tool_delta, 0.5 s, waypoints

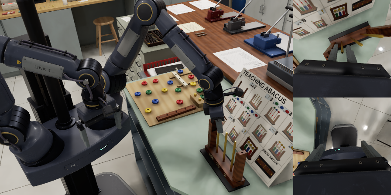R -191 573 643, 0 100 0, -77 0 -63, 110. L 223 701 781, 20 98 -4, -15 0 -99, 24. Base. Camera 1613, -5 57 82, 100 9 0

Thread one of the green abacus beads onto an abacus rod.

R500500500 L513477453500500499528 B500500500
